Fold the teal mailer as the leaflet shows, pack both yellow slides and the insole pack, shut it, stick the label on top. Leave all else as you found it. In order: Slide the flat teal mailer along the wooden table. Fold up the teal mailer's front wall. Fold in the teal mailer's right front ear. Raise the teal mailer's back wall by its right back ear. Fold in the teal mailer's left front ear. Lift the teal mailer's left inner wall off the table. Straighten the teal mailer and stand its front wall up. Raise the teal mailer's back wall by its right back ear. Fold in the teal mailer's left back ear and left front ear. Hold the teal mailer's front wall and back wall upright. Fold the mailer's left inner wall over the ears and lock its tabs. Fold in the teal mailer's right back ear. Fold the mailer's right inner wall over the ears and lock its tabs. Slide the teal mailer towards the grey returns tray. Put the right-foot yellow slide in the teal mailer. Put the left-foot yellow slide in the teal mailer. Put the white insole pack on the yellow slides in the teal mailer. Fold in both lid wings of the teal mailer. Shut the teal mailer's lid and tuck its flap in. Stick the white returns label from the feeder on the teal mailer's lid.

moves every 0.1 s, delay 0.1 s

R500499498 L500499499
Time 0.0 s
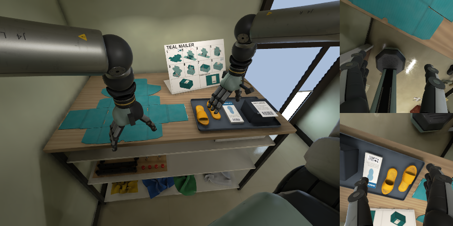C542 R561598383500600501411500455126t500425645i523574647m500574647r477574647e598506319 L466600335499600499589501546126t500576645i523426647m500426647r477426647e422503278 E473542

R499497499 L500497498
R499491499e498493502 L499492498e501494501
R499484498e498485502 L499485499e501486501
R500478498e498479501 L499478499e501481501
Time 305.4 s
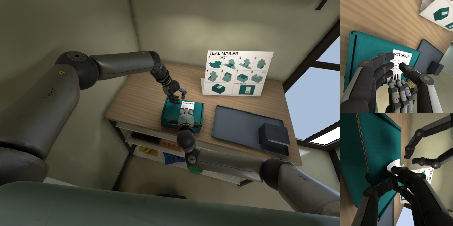C555 R520662371509543590504410543000t500494644i523499644m500507647r477496643e585619279 L514658391547588504588453508010t500515645i523487646m500487647r477487646e438562331 E506554

L512516494
L508512495
L503508497
L501506497r500499501
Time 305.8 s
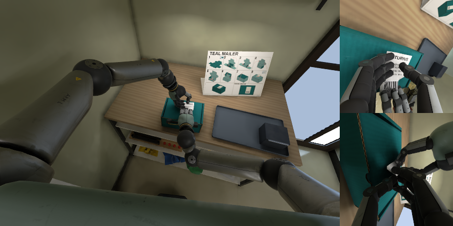C555 R521662371509544590504410543000t500494644i523499644m500506647r477496643e585619279 L520665389546588504588453508010t500515645i523487646m500487647r477488645e445567331 E506554

Ri500498498 L500505497r500497502
Lr500495503
Li500500501r500493504
Lm500499500r500492504
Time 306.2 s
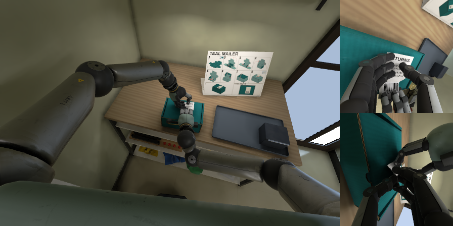C555 R521662372509544590504410543000t500493644i523500644m500506647r477496643e585619280 L521667389546588504588453508010t500515645i523488646m500488646r477492644e446568331 E506554

R499499499 Li500499501r500490504
L500504498r500489504
L500505498i500498501r500488505
Lr500487505
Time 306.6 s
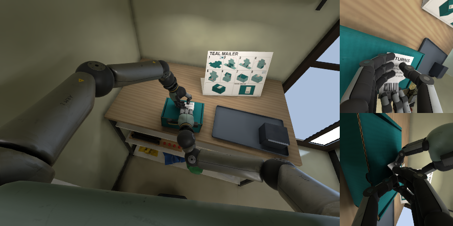C555 R521662372509544590504410543000t500493644i523500644m500506647r477496643e585619280 L521666389546588504588453508010t500515645i523488646m500487646r477492645e446568331 E506554

L500506498r500486505
Lr500485505
Rt500506498i500496499 Lr500484505
Li500497502r500483506
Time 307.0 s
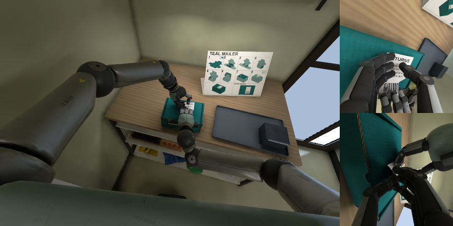C555 R521662372509544590504410543000t500493644i523500644m500506647r477496643e585619280 L521667389547588504588453508010t500515645i523488646m500487646r477492645e447568331 E506554

Lr500482506
Lr500481506
Li500496501r500480506
Rt500505498m500489495
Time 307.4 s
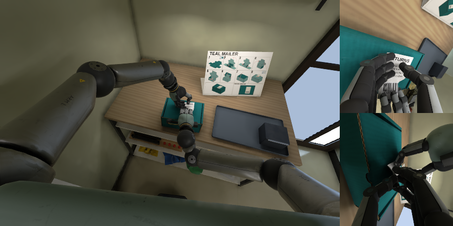C555 R521662372509544590504410543000t500493644i523500645m500506647r477496643e585619280 L521666389547588504588453508010t500515645i523488647m500487646r477491645e447568331 E506554

R500499501498500500500t500502499i500499499m500496498 Lr500479506
R500498502495500500500t500499500i500501500m500501500 Li500496501r500478506
R500498502494500501500r500501500 Lr500478506
R501498502494500501500t500499500m500501500r500502500 Lr500478506
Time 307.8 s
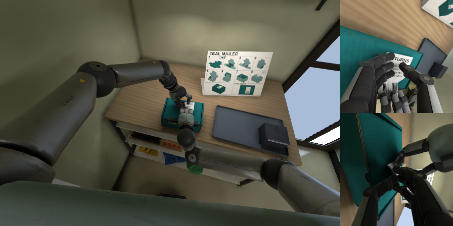C555 R521662372509547588505412546000t500493645i523501645m500507647r477496643e586619280 L521666390547588504588453508011t500515645i523487646m500487646r477490645e447568331 E506554

R500498502491499501500t500499499i500500499 Lr500478506
R499498502487499501500t500496500i500502499m500503500r500505501 Lr500477506
R498498502484500502500t500492500i500508499m500506499r500512501 Li500496502
R498497502482500502500t500488501i500513500m500508500r500518503
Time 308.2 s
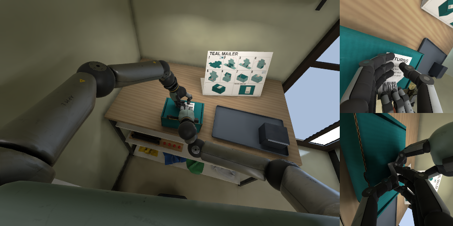C555 R521662373508558581506419558000t500491644i523504646m500509647r477497643e588619278 L521666389547588504588453508011t500515645i523487646m500487646r477488646e446568331 E506554

R498498502481499502500t500487501m500505500r500521503 Lr500478506
R499500502481499502500t500487501i500507501m500503500r500512502 Lr500478506
R500502500488500501500t500488501i500502501r500504501 L497507498
Rt500495501
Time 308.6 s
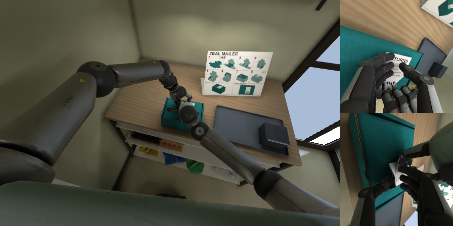C555 R521661374506578562507438578014t500483644i523516646m500515647r477517646e577626271 L521666389547588504588453508011t500515645i523487647m500487646r477485648e446568331 E506554

Rt500503501
Rt500506500
Rt500505500 Li500495501r500481504
hold
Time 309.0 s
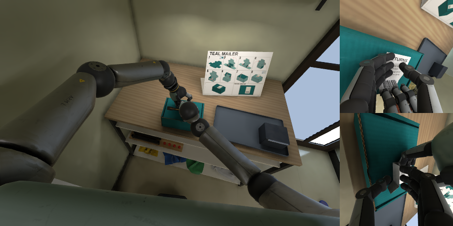C555 R521662374506580559508441580018t500480645i523516646m500516647r477516646e575627271 L521666389547588504588453508011t500515645i523488647m500487646r477485648e446568331 E506554

Li500495502r500482504
R499500500
Li500494502r500482504
hold
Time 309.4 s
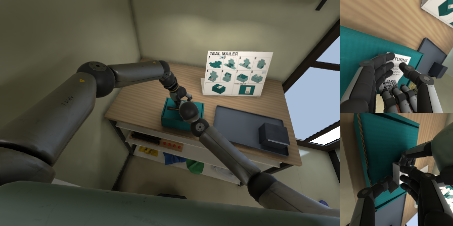C555 R521662374506580559508441580015t500482645i523516646m500516647r477516646e575627271 L521666389547588504588453508011t500515645i523488646m500487646r477486647e447568331 E506554

Lr500483504
hold
R499499499
R499499496 Lr500484503
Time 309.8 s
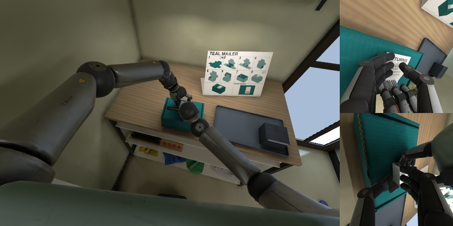C555 R521662374506580559508441580015t500483645i523516646m500516647r477516646e575627271 L521666389547588504588453508011t500515645i523488646m500487646r477485647e446568331 E506554

R499499494
R499499494
R498499494 Li500493502
R498499493m500496499 Lr500485504
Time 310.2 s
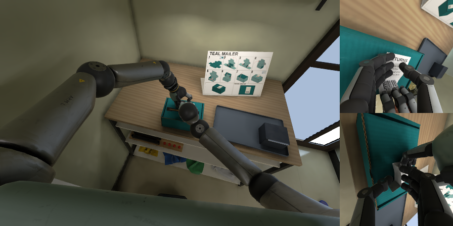C555 R521662372506580559508440580018t500483645i523516646m500519648r477517647e576627270 L521667389547588505588453508010t500515645i523488646m500487646r477485647e446568331 E506554

R500500500m500494498r500497499 L500499499500500500500i500493503
Rm500493498r500496499 Lr500486504
Rm500493498r500496499 L498501499r500488503
Rr500498500 Lr500491502
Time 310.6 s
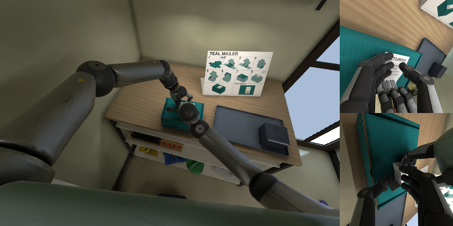C555 R520661372506580559508440580017t500483645i523516647m500518647r477516646e575627270 L522666389547588505588453508011t500515645i523484648m500487646r477482648e446567331 E506554

Rm500494498r500499500 Li500497501r500492502
Li500498501r500493502
Rm500495499
Rm500498500 Li500499500r500494501
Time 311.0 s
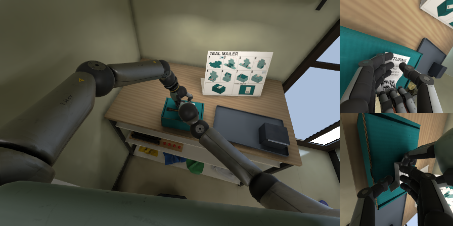C555 R520662372506580559508441580014t500483645i523516647m500514646r477515647e576627270 L522666389547588505588453508011t500515645i523485648m500487646r477482648e446567331 E506554

R500500499500502501500m500499500 Lr500495501
R501500498501507505500 Li500499500r500496501
R501500498502512509500m500499500 Lr500496501
R502500497502514511500m500501500 Lr500497501
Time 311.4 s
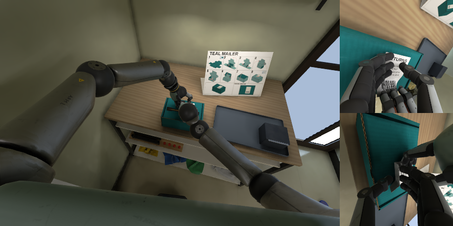C555 R521662372506580559514441579013t500483645i523516647m500514646r477515647e576627269 L522666389547588504588453508011t500515645i523486647m500487646r477483648e446568331 E506554

R502500497502514511500
R502500498502514511500 Li500499500r500498501
R502500498502515511500
R502500498502515511500m500499500 Lr500499500
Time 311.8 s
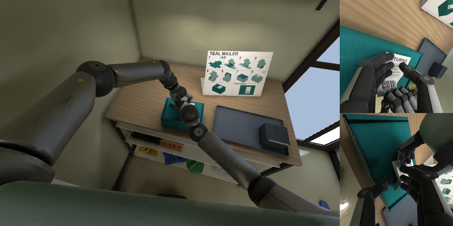C555 R522662371505580560539443572015t500483645i523516647m500516647r477515647e574629267 L522666389547588504588453508011t500515645i523486647m500487646r477484648e446568331 E506554

R502500498503514511500 Li500499501
R502500498503514511500 Lr500499500
R502500497502514510500 Lr500500501
R502500497502515511500 Lr500500501
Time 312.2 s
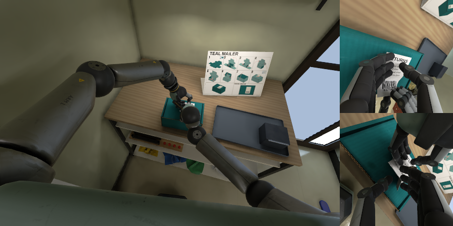C555 R523662371505578562563449559016t500483645i523516647m500516647r477515647e572630264 L521666389547588504588453508011t500515645i523487647m500487646r477485647e446568331 E506554

R502500498502515511500
R502500498502514511500m500498499
R502500497502513510500 Lr500501500
R501500495502512509500
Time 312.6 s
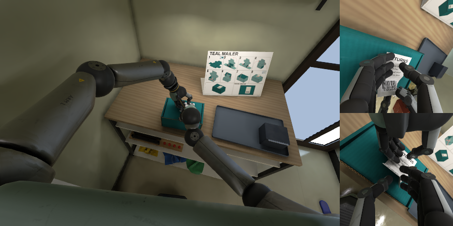C555 R524662370506578563581460542016t500483645i523516647m500516647r477515647e569631262 L521666389547588504588453508011t500515645i523487647m500487646r477485648e446568331 E506554

R499499494501510508500 Lr500501499
R499499493501509507500
R500500492501509507500 Lr500501499
R500500492501509507500
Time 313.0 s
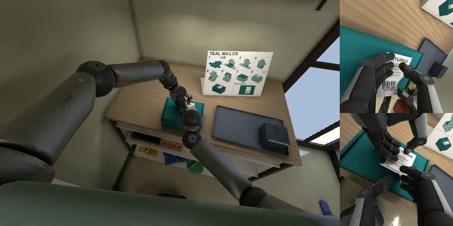C555 R524663368506577563591470528016t500483645i523516647m500516647r477515647e567632260 L521666389546588504588453508011t500515645i523488647m500487646r477486647e446568331 E506554

R499499493501508506500e498500499 Li500497501r500502500
Re500500501
R500499499500501501500m500500501
Rm500501500
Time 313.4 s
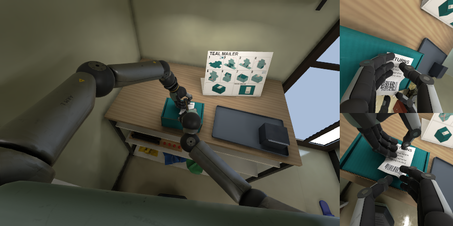C555 R523663366506577564596478517014t500483645i523516647m500515646r477515647e566633259 L521666389547588505588453508010t500515645i523488647m500487646r477486647e446568331 E506554

Li500496501r500502499
hold
hold
R500499498
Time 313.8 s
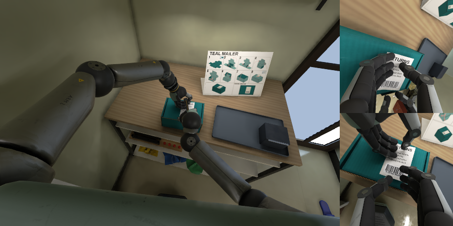C555 R523663366506577563596478517015t500483645i523516647m500515646r477515647e566633259 L521666389547588505588453508010t500515645i523488646m500487646r477486647e446568331 E506554

Li500496501
hold
Lr500503499
hold
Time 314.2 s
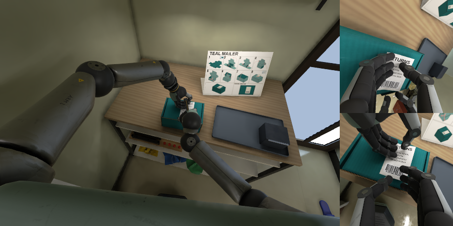C555 R523663365506577563596478517015t500483645i523516647m500516646r477515647e566633258 L521666389547588505588453508010t500515645i523488646m500487646r477486647e446568330 E506554

Li500495502m500499501
hold
hold
Lr500503498
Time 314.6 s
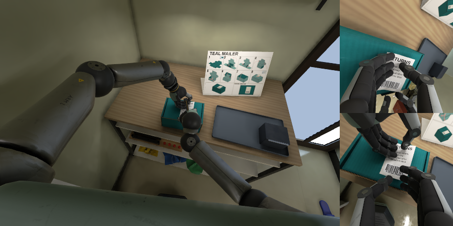C555 R523663365506577563596478517015t500483645i523516647m500516646r477515647e566633258 L521666389547588505588453508010t500515645i523487646m500487646r477487647e446568330 E506554

R500499499
R501498498
R510493493 L500501499i500495502
R519488488
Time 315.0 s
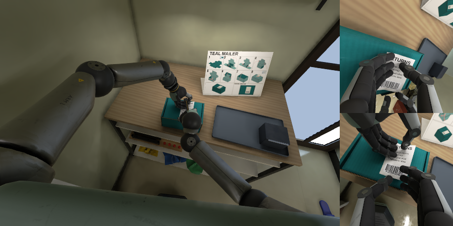C555 R524662365506577563596478517015t500483645i523516647m500516646r477515647e567633258 L521666389547588505588453508010t500515645i523487646m500488647r477486647e446568331 E506554

R523491490501493497500 L500502498
R522496497501484493500 L500503498i500494502m500498501r500504499
R521500502502480491500
R521502505502479492500 Lm500497501
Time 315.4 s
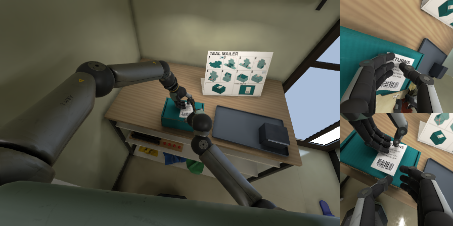C555 R532659363503576565592473528015t500483645i523516647m500516646r477515646e571634250 L521666389547588505588453508010t500515645i523488646m500488646r477486647e446568331 E506554

R521504505502479492500 Lr500504498
R522505504502478491500 Li500493503
R522504505502478491500 Lm500496501
R522505505502479491500 Li500492503
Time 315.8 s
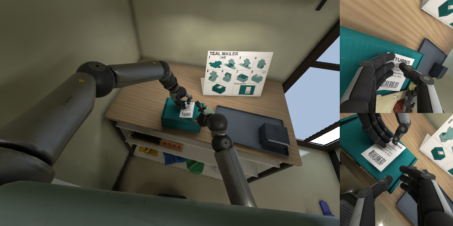C555 R542661365492575566575461554015t500483645i523516647m500516646r477515646e559637239 L521667389547588505588453508009t500515645i523488646m500488646r477487647e446568331 E506554

R522504505502478491500
R522504505502478491500e493497526
R521504505502478492500e503496530 Li500491503m500495502
R522505504501478492500
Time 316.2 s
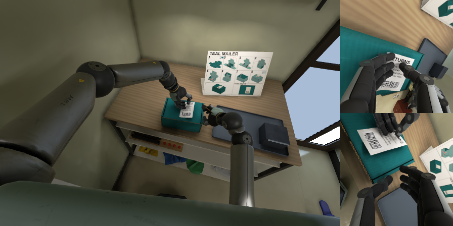C555 R551663367481575563549451573015t500483645i523516647m500516646r477515646e552636245 L521667389547588505588453508009t500515645i523488646m500488646r477487647e446568331 E506554

R519506504501479492500
R516508505501480492500 Lm500495502
R510515507500486494500 Li500491504
R503522508500494497500 Lm500494502
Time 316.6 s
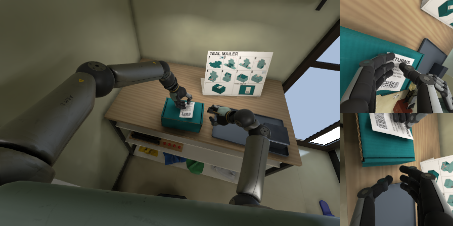C555 R559667369471576557518445582015t500483645i523516647m500516646r477515646e559634256 L521667389546588505588453508010t500515645i523488646m500488646r477487647e446568331 E506554

R496525508 Li500490504
R492524507
R491516505 Li500490503
R492508502 Lr500505498
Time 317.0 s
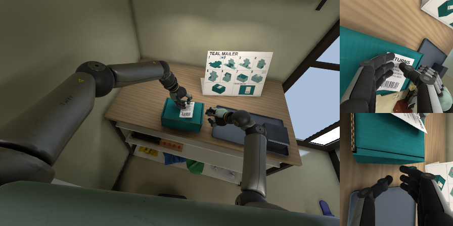C555 R558677373469577556512445583015t500483645i523516647m500516646r477515646e563634257 L521666389546588505588453508010t500515645i523488647m500488647r477486647e446568331 E506554

Lm500494502
R498500499
hold
Lr500506498
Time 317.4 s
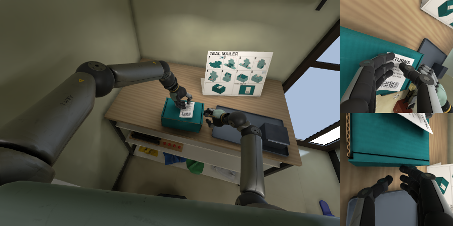C555 R556679373470577556512445583015t500483645i523516647m500516646r477515646e563634256 L521666389547588505588453507010t500515645i523488647m500488647r477486647e446568331 E506554

L500503498i500489503m500493502
L504503497
Ri500499500 L510502496
L514502495
